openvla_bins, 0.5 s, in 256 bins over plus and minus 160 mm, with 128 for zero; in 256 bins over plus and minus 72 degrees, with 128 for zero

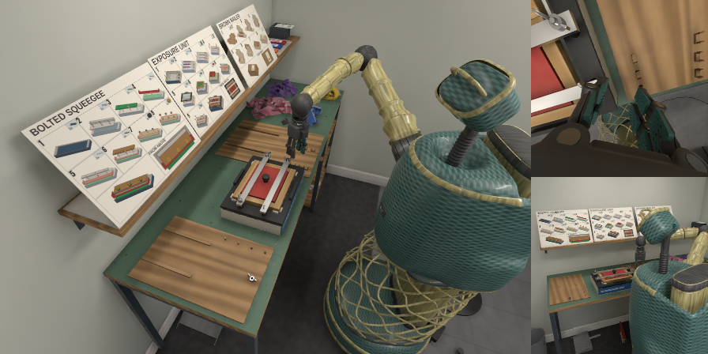R 138 -120 1303, -2 74 67, 81 -38 44, 46. Camera 937, 2 -74 -68

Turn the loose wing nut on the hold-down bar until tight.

122 153 100 128 128 128 105
